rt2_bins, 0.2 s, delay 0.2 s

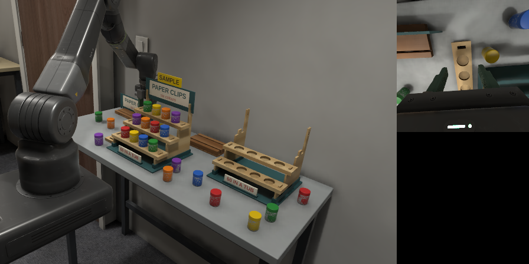R 597 232 898, 0 0 -100, 2 -100 0, 64. Base. Camera -256 -732 1358, 73 57 -38, 64 -76 9

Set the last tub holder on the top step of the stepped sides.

0 129 128 110 128 128 128 106 128 128 128
